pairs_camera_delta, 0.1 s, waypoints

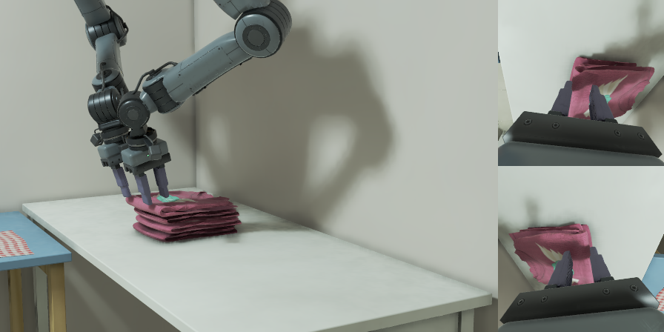R -213 66 1772, 17 91 38, -80 35 -49, 34. L -275 54 1862, 29 94 21, 80 -35 49, 34. Base. Camera 437, 0 -99 -15

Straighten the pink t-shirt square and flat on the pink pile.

R: position x=+14 y=-21 z=+4 rotation rx=-2.5 ry=-0.5 rz=+3.4 | L: position x=+12 y=-22 z=+8 rotation rx=-2.6 ry=-0.5 rz=+3.3 | base forward=+0 left=+0 turn_left=+0.0
